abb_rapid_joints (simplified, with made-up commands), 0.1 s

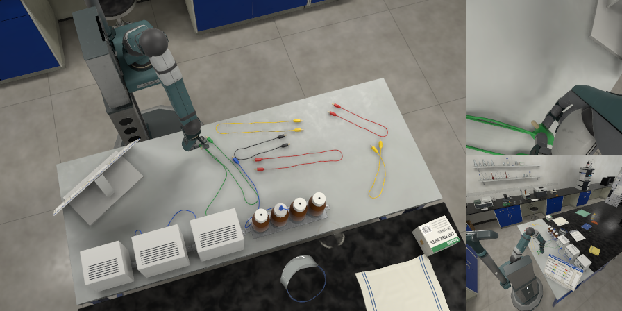R joints 77 37 117 35 101, 184 -387 56, 57 15 -81, -82 5 -57, 3, tips 18 34 106, 18 59 108, 7 45 63. Torso joints 661. Base. Camera 73 -1301 1943, 11 40 -91, 95 -33 -3
MoveAbsJ [76.5,36.8,117.4,34.9,100.8], v10, fine, tool0;
g_MoveTo 2.8;
Set_thumb [18.0,34.3,106.3];
Set_index [18.2,58.8,108.1];
Set_middle [6.6,45.3,63.2];
Set_torso [661.4];
Set_base [0.0,0.0,0.0];

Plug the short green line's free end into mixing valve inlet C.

MoveAbsJ [77.7,38.7,115.1,41.4,113.9], v300, fine, tool0;
g_MoveTo 0.0;
Set_thumb [19.3,54.2,95.0];
Set_index [23.2,39.1,93.9];
Set_middle [6.6,45.3,63.1];
